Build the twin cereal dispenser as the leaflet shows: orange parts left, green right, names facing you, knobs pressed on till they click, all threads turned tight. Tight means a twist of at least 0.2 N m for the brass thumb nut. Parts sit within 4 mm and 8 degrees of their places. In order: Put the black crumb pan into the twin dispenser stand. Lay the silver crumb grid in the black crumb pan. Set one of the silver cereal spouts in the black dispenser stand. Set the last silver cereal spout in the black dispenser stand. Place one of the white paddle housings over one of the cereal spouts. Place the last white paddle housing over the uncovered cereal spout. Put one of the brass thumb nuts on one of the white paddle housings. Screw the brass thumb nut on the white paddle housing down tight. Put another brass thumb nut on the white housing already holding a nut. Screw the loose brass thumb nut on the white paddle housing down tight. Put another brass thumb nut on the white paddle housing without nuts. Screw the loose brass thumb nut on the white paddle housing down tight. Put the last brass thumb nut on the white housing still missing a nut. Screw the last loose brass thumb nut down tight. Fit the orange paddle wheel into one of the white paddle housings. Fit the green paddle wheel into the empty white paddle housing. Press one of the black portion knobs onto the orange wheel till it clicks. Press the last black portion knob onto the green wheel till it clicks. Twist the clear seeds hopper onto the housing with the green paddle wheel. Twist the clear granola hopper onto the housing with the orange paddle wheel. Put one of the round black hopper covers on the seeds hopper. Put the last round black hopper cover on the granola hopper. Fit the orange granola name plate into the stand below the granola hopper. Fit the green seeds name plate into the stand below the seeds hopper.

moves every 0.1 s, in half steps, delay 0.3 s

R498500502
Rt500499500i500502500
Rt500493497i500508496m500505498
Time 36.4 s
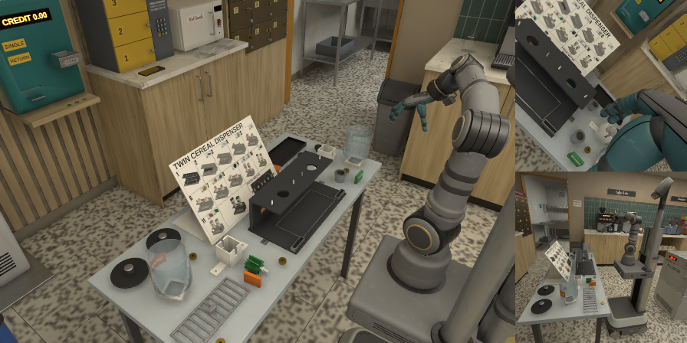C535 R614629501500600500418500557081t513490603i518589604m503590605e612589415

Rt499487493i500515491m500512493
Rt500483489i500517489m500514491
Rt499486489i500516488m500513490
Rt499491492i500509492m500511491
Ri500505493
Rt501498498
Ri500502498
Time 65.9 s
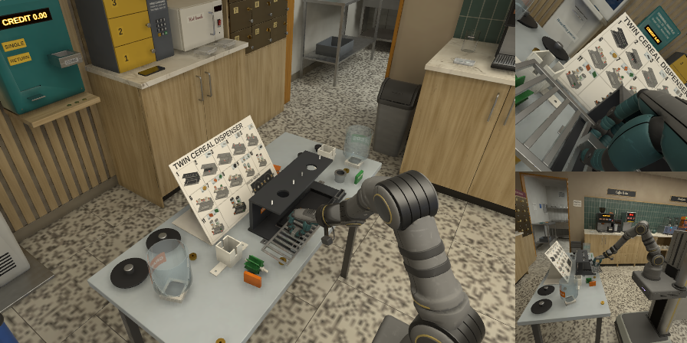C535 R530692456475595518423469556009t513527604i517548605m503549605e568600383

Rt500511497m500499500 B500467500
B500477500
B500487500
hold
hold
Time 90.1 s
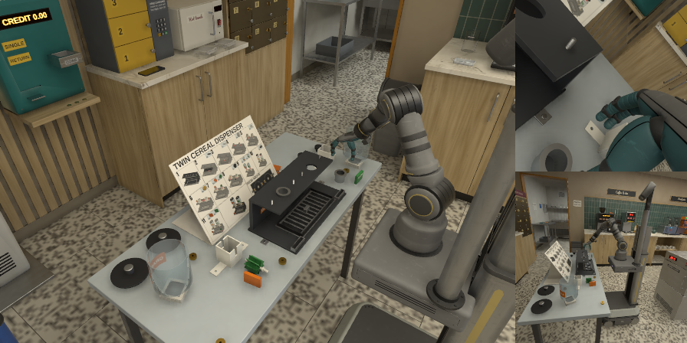C535 R581694551500600499418500558066t512500605i520578606m505579606e593602477

hold
R498502500
R500520502
R502540502e486520521
R502550502
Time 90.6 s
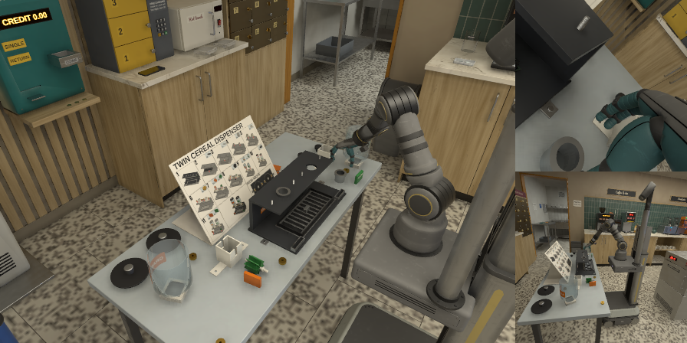C535 R581696551500600499419500559066t512500605i520578606m505579606e593602477

R500546500
R500540500
R500536500
R500524500
hold
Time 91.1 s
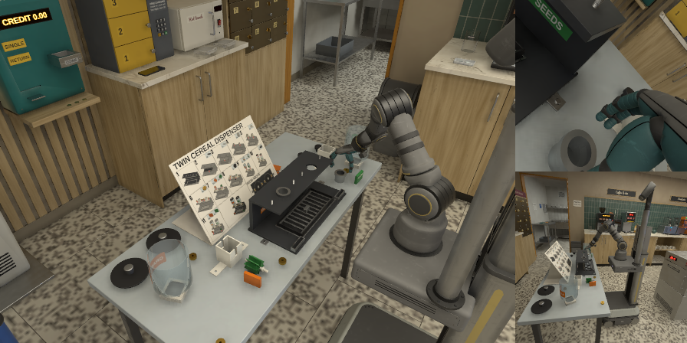C535 R582705551500600499419501559066t512500605i520578606m505579606e591607482

hold
Rt500502500i500499500m500498500
Rt500508500i500493500m500492500
Rt500512500i500490500m500488500
Rt500511500i500490500m500488500
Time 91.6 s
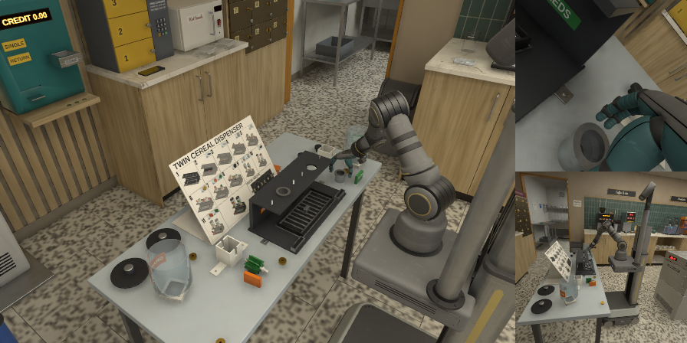C535 R582708551500600499419500559065t512501605i520578606m505579606e590608484

Rt500511500i500490500m500489500
Rt500503500i500495500m500494500
Rt500499499i500499499m500499499
Rt501506499i499498499m500497498
Rt501514498i499495499m500494498
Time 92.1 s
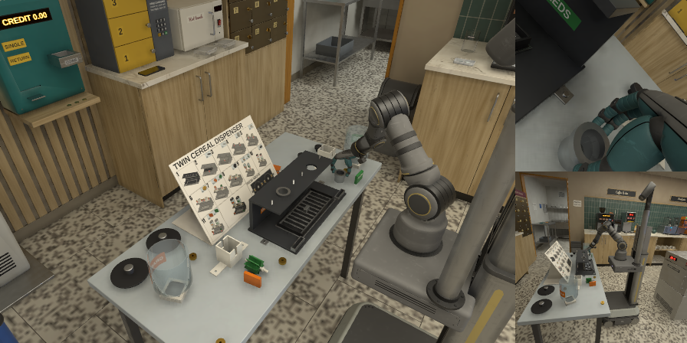C535 R582708551500600499419500559042t512511605i520566606m505565606e590608484

Rt501517497i499493499m500493498
R500498500
R500488500t501516497i499491499m500491498
R500472500
R500452500
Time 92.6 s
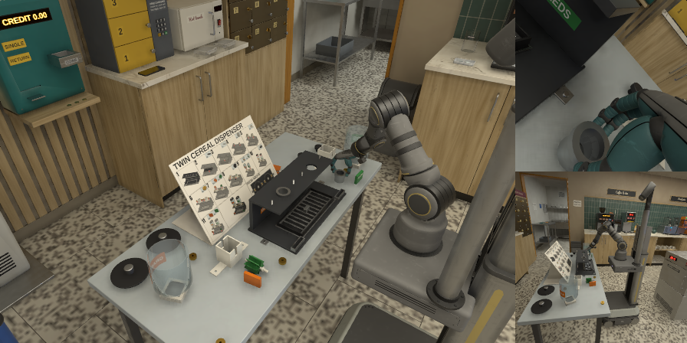C535 R582708551500600499419500559039t513513604i520566605m505565605e590608484

R500440502
R500454500
hold
R500496500500500500500
hold
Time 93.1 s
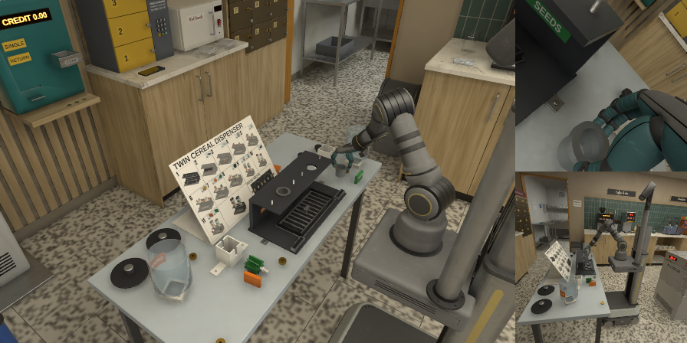C535 R582699551500600500419500559039t513513604i520565605m505564605e592603479

hold
R500454500
R498408500t500516498
R498372500
R494372495498500500500
R474382482e527466437
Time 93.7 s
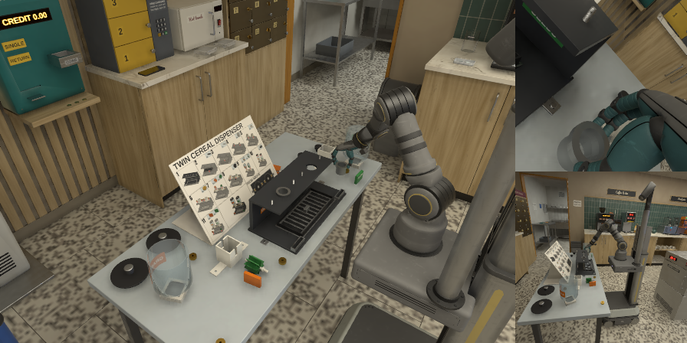C535 R582695551500600500419500559039t513513604i520565605m505564605e594600475

R451400466
R425432446498500500500
R408462434
R399486426
R395496425498500502500
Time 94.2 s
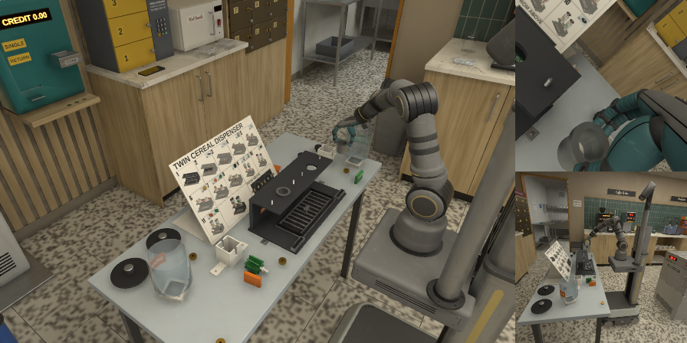C535 R576668547500600499419500559039t512513605i520565605m505564605e602592460

R399504428
R408512434496500502500
R436530453
R466546475
R489540493
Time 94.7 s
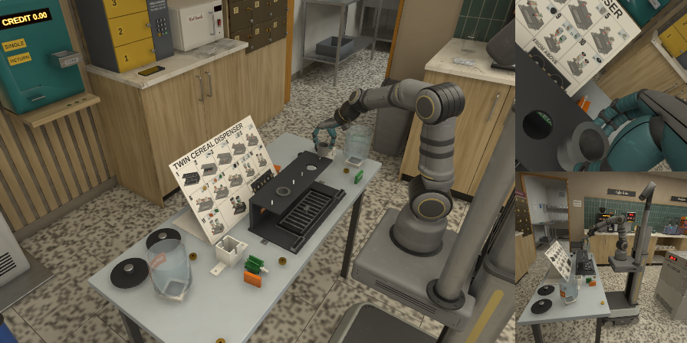C535 R553666531499600498419500559039t512513605i520565605m505564605e608590453

hold
hold
hold
R500502502500500498500
R498504502498500496500
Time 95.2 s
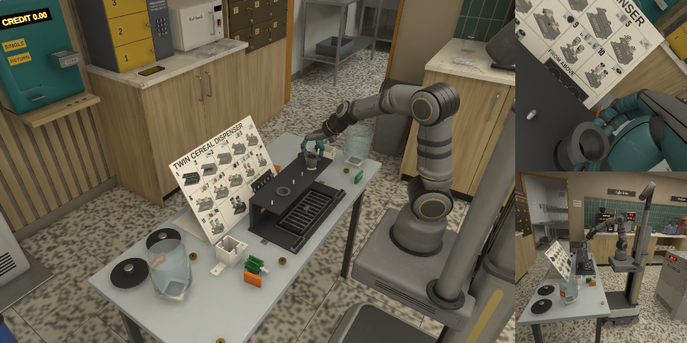C535 R547673526499600497419501559039t512513605i520565605m505564605e605590454

R498506502
R500508502
R500508502
R500510500
R500514500
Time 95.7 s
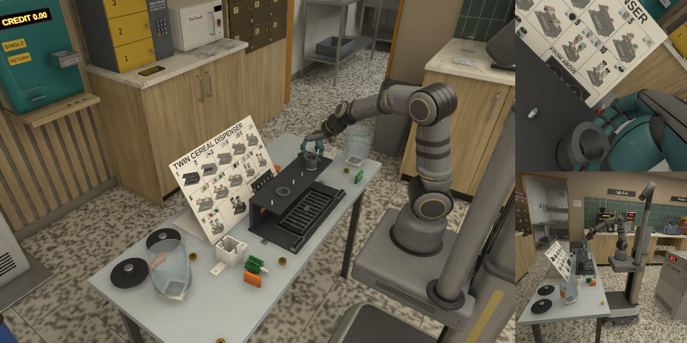C535 R547674526500600496419503559039t512513605i520565605m505564605e603591454

R500518500t500517497i500492499m500492499
R500522502
R500524502
R500524502
R500522500
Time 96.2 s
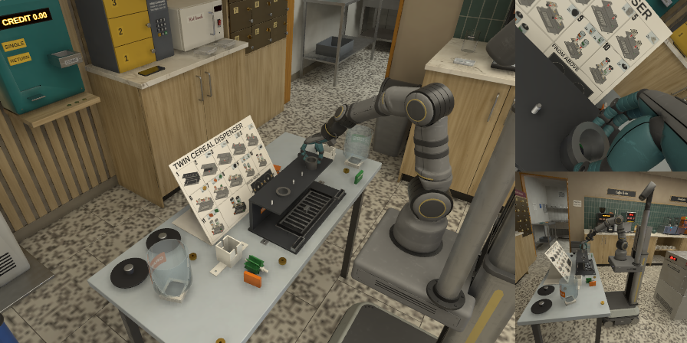C535 R547677526500600496419503559039t512513604i520565605m505564606e601591455

hold
R500506500
hold
hold
Rt501513498i499494499m500494498
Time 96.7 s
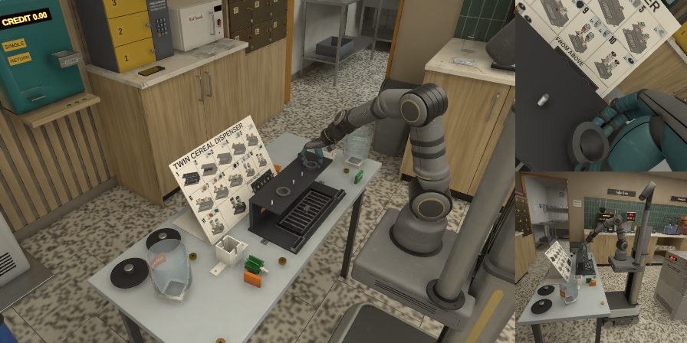C535 R547681526500600496419502559039t511513604i521565605m505564606e599592456

Rt500504500i500498500m500498500
Rt500499500i500501500m500501500
Rt500499500i500501500
Rt500499500i500502500m500502500
Rt500498500i500503500m500503500
Rt500495500i500506500m500508500
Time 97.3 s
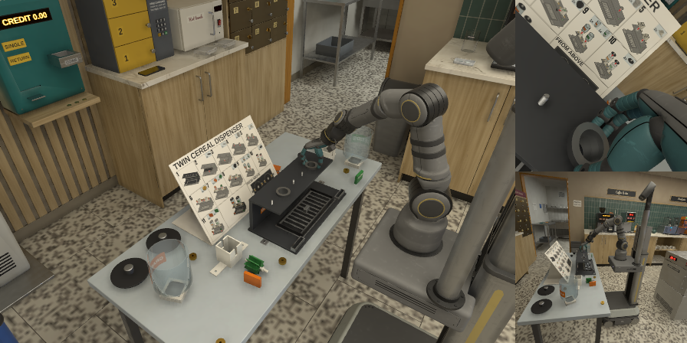C535 R547681526500600496419502559042t511511605i521566605m505565606e599592456

Rt501492500i500509500m500513500
Rt501494500i499507500m500513499
Rm501510499
R500498502t501499500m501506499
R500482502m500498500
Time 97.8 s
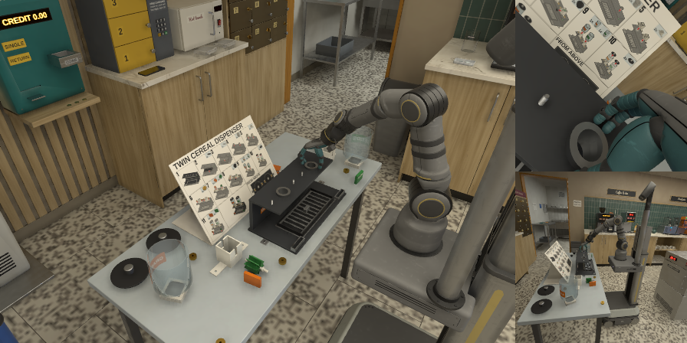C535 R547681526500600496419502559059t512504605i521575605m505576605e599592456

R500464502m500496501
R500452500m500495501
R500452502
R500466502
R500484502
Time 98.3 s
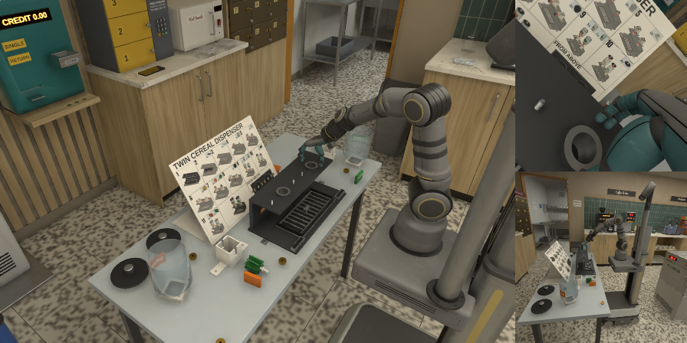C535 R547676526500600496419502559061t513503605i520576605m505577605e602591455

hold
hold
hold
R471488470t500494500i500506500m500506500
R443476439t500491500i500509500m500509500
R421466417502500500500
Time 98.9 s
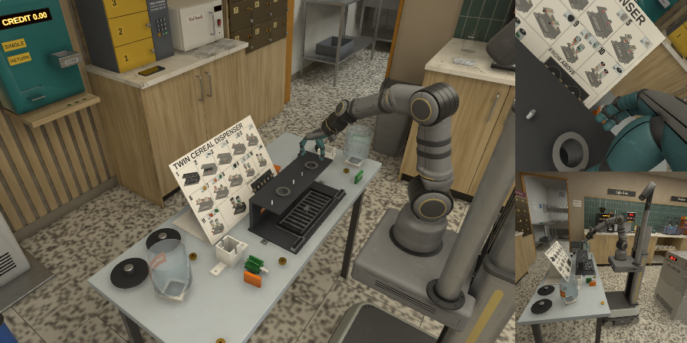C535 R547672526500600496419502559060t513503605i520576605m506576605e604590454

R420466413
R420466415
R420468415
R418468415
R418474413
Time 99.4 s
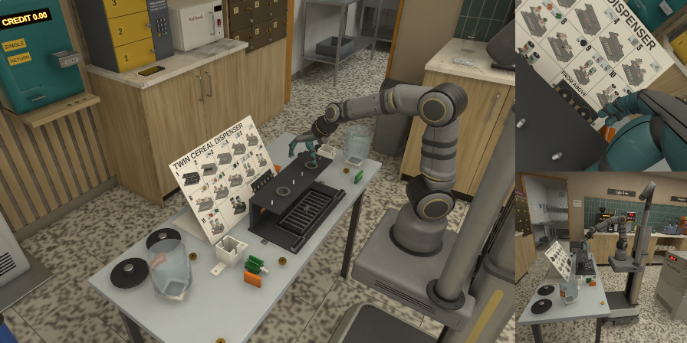C535 R533666512501600497419502559078t513494605i520585605m506584606e609589451

R418488413502502502500
R418504413
R420526415
R423542418500500500500
R427556422e429522464
